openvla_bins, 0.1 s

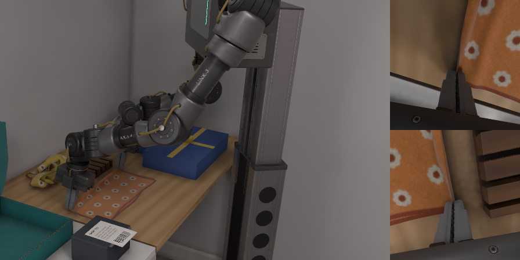R -275 132 1756, -21 93 31, -92 -30 27, 2. L -387 231 1483, -24 92 31, 91 33 -26, 2. Base. Camera 1560, 7 -93 -36

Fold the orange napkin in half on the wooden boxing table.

128 128 128 128 128 128 51 128 128 128 129 128 128 51 128 128 128
